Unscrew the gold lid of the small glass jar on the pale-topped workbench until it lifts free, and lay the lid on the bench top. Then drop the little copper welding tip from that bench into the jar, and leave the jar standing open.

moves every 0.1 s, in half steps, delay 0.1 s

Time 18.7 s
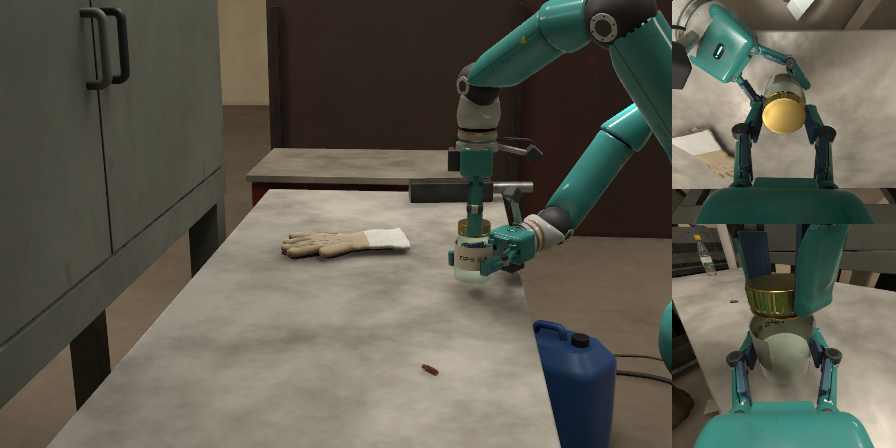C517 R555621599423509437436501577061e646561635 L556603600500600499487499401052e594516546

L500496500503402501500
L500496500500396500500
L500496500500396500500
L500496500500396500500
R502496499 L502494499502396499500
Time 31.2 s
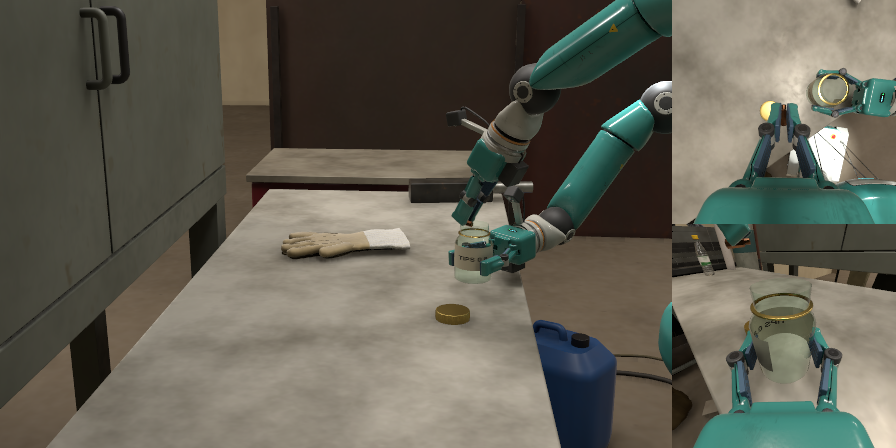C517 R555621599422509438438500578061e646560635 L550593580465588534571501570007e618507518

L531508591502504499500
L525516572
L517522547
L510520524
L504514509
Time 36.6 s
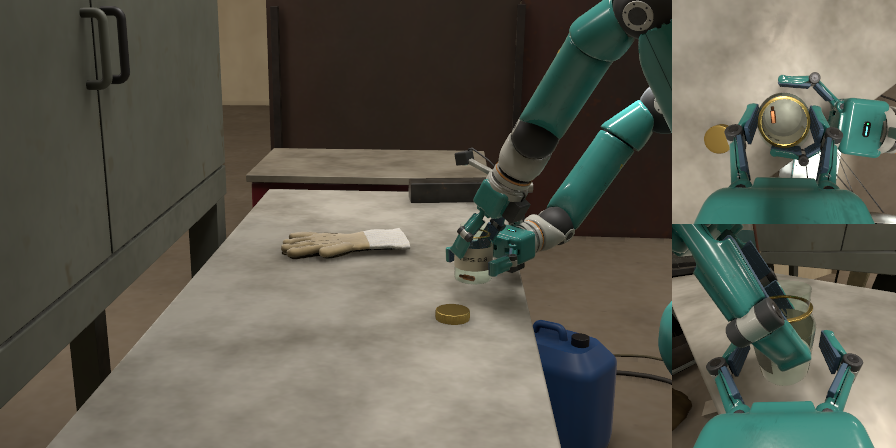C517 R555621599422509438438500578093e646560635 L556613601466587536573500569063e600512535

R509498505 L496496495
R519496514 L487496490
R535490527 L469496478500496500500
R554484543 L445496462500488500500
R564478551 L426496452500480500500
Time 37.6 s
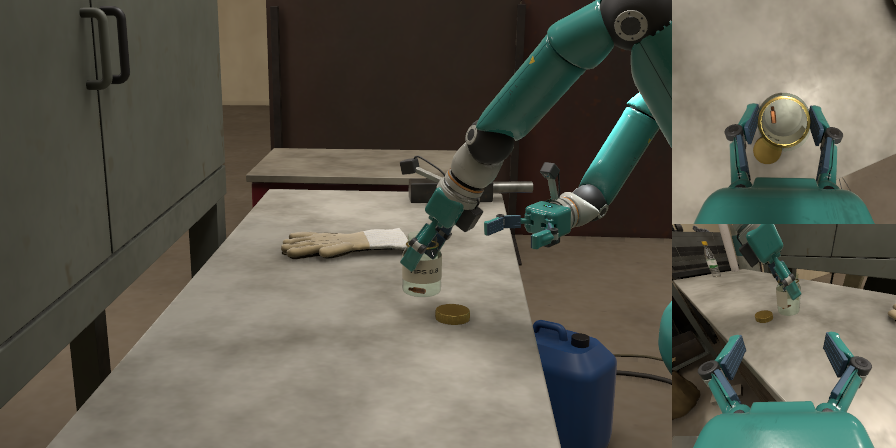C517 R575613616422509438438500578096e662549648 L530613585459587526553500585063e594515533

R511488506 L410496450498468501500
L410498450499468503500
L418504454501472502500
R500496500 L432514461501480502500
L452518472498488501500
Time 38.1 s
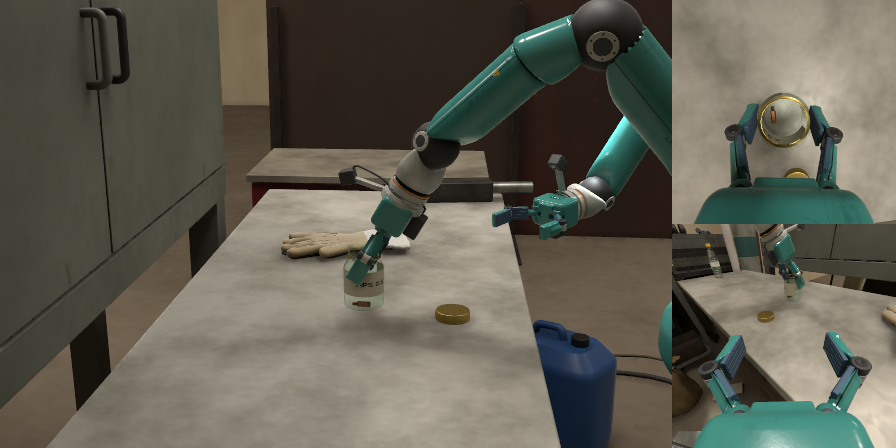C517 R578611618422509438438500578096e665547650 L506614572453587513527500596063e584522534

L472516484
R502498499 L488510492
L496506495
hold
L500498500
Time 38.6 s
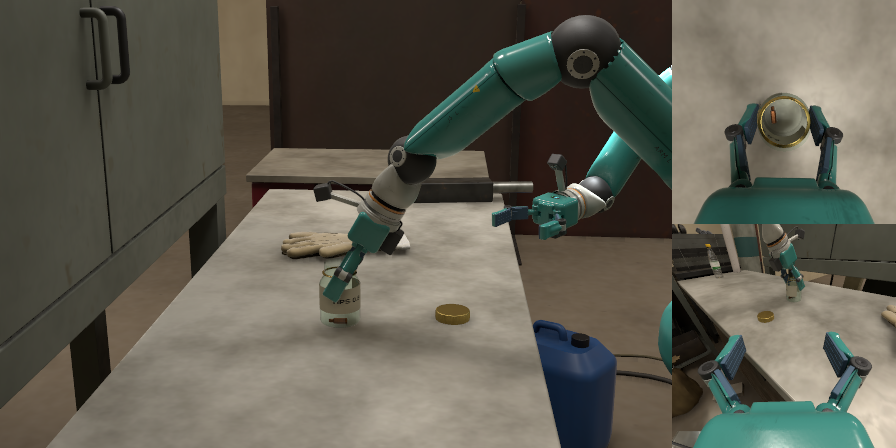C517 R578611618422509438438500578096e665547650 L498619568452587510522501598063e579527535

hold
hold
hold
L502496499501500502525
hold
hold
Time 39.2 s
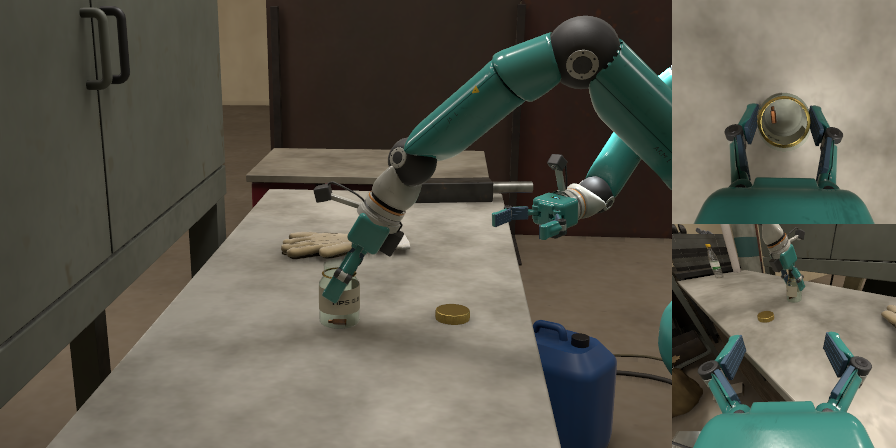C517 R578611618422509438438500578096e665547650 L498619568452587511522500598063e579527535

hold
hold
hold
hold
hold
L504492498
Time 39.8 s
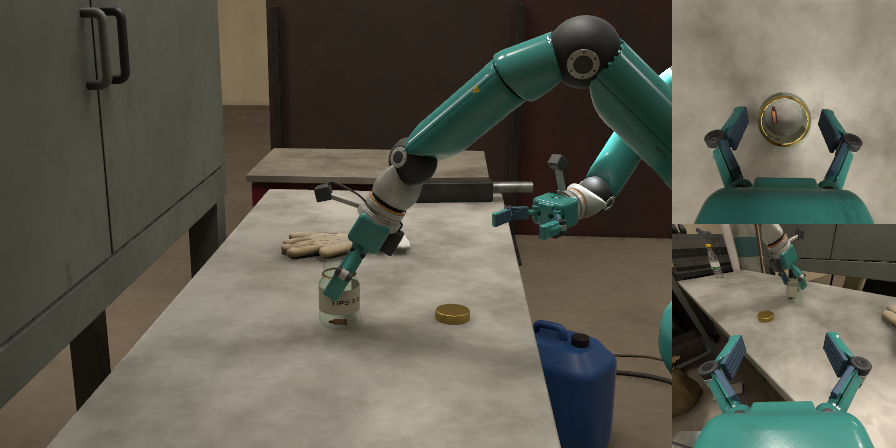C517 R578611618422509438438500578096e665547650 L498619568451587510522500598088e579527535

L507482497
L517458495
L532428493
L544408491
L547402489
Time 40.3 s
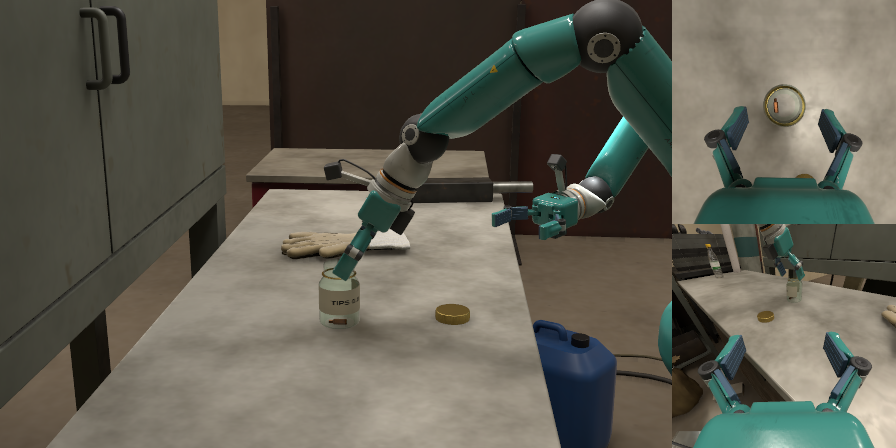C517 R578611618422509438438500578096e665547650 L503608567451587511522500598088e585522533

L544408491
L536422494
L528442495
L517462495
L509478496
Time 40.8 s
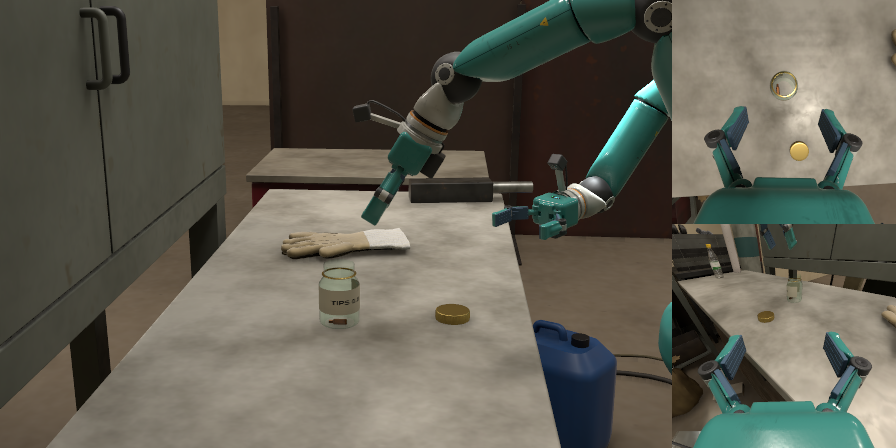C517 R578611618422509438438500578096e665547650 L513587564451587511522500598088e600512527

hold
hold
hold
L500498500
hold
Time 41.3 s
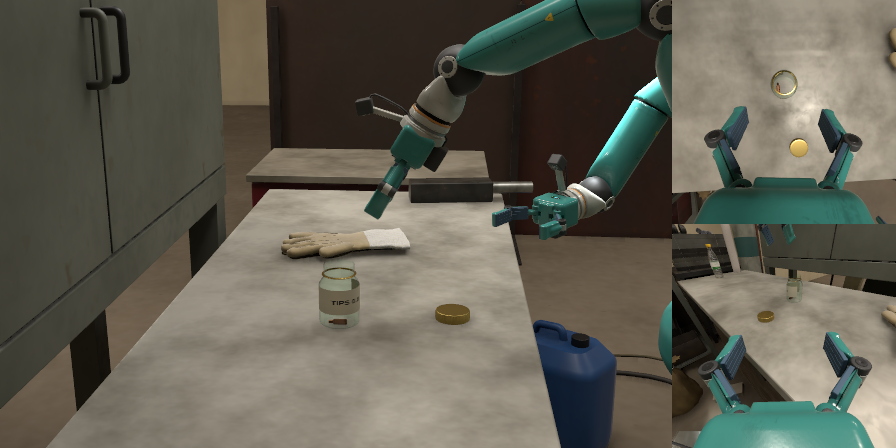C517 R578611618422509438438500578096e665547650 L513586564452587510522500598088e602511526

hold
hold
hold
hold
hold
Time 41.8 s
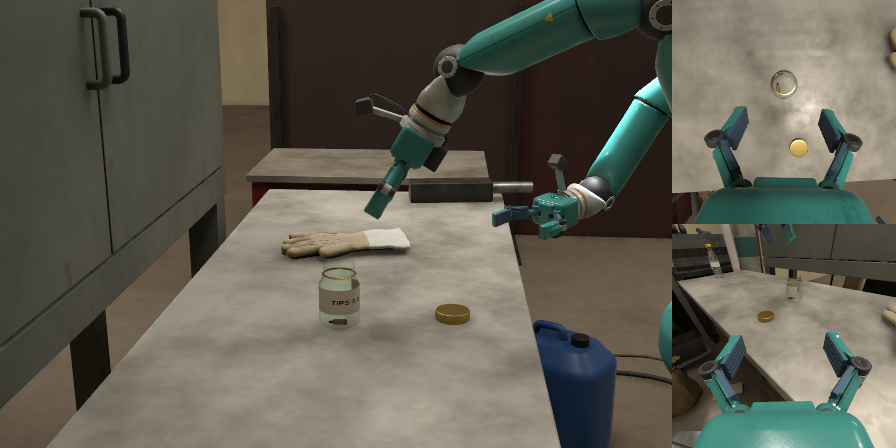C517 R578611618422509438438500578096e665547650 L513586564452587511522500598088e602512526

done
